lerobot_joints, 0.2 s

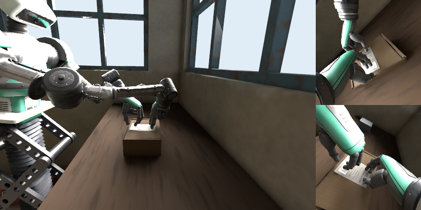R joints 71 7 -49 38 86 -87 -63, 570 -28 90, -23 3 -97, 3 100 3, 20, tips 16 31 124, 23 66 125, 6 64 123, -9 41 65, -22 40 58. L joints 45 12 -53 104 13 -98 53, 477 -28 100, -6 1 -100, -100 4 6, 20, tips 15 -28 124, 24 -63 126, 7 -63 125, -10 -40 65, -21 -40 59. Torso joints 271. Base. Camera 554 -697 360, 6 97 -25, 100 -5 2
{"right_j1.pos": 70.8, "right_j2.pos": 7.5, "right_j3.pos": -48.6, "right_j4.pos": 38.3, "right_j5.pos": 86.1, "right_j6.pos": -86.7, "right_j7.pos": -63.5, "right_grip.pos": 20, "right_thumb_x.pos": 15.8, "right_thumb_y.pos": 30.6, "right_thumb_z.pos": 123.6, "right_index_x.pos": 23.5, "right_index_y.pos": 66.4, "right_index_z.pos": 124.9, "right_middle_x.pos": 6.2, "right_middle_y.pos": 63.8, "right_middle_z.pos": 123.2, "right_ring_x.pos": -9.5, "right_ring_y.pos": 40.6, "right_ring_z.pos": 64.5, "right_little_x.pos": -21.5, "right_little_y.pos": 39.7, "right_little_z.pos": 57.9, "left_j1.pos": 45.1, "left_j2.pos": 11.5, "left_j3.pos": -53.3, "left_j4.pos": 104.3, "left_j5.pos": 12.7, "left_j6.pos": -97.7, "left_j7.pos": 53.0, "left_grip.pos": 21, "left_thumb_x.pos": 14.6, "left_thumb_y.pos": -27.9, "left_thumb_z.pos": 124.5, "left_index_x.pos": 24.0, "left_index_y.pos": -63.2, "left_index_z.pos": 125.6, "left_middle_x.pos": 6.5, "left_middle_y.pos": -63.0, "left_middle_z.pos": 125.5, "left_ring_x.pos": -9.8, "left_ring_y.pos": -39.8, "left_ring_z.pos": 65.2, "left_little_x.pos": -21.2, "left_little_y.pos": -39.7, "left_little_z.pos": 58.7, "t1.pos": 271.2, "forward.pos": 0.0, "left.pos": 0.0, "turn_left.pos": 0.0}

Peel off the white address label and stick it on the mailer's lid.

{"right_j1.pos": 70.8, "right_j2.pos": 7.3, "right_j3.pos": -48.7, "right_j4.pos": 37.5, "right_j5.pos": 85.9, "right_j6.pos": -86.6, "right_j7.pos": -63.8, "right_grip.pos": 25, "right_thumb_x.pos": 14.9, "right_thumb_y.pos": 28.1, "right_thumb_z.pos": 124.3, "right_index_x.pos": 23.4, "right_index_y.pos": 66.5, "right_index_z.pos": 124.9, "right_middle_x.pos": 6.3, "right_middle_y.pos": 66.0, "right_middle_z.pos": 125.0, "right_ring_x.pos": -9.5, "right_ring_y.pos": 40.7, "right_ring_z.pos": 64.2, "right_little_x.pos": -21.4, "right_little_y.pos": 39.7, "right_little_z.pos": 58.0, "left_j1.pos": 46.3, "left_j2.pos": 12.3, "left_j3.pos": -54.4, "left_j4.pos": 105.1, "left_j5.pos": 14.9, "left_j6.pos": -98.9, "left_j7.pos": 54.5, "left_grip.pos": 19, "left_thumb_x.pos": 15.2, "left_thumb_y.pos": -29.7, "left_thumb_z.pos": 124.1, "left_index_x.pos": 24.0, "left_index_y.pos": -63.1, "left_index_z.pos": 125.6, "left_middle_x.pos": 6.5, "left_middle_y.pos": -62.9, "left_middle_z.pos": 125.0, "left_ring_x.pos": -9.9, "left_ring_y.pos": -40.1, "left_ring_z.pos": 65.2, "left_little_x.pos": -21.4, "left_little_y.pos": -38.6, "left_little_z.pos": 59.4, "t1.pos": 270.4, "forward.pos": -0.1, "left.pos": -0.1, "turn_left.pos": 0.0}
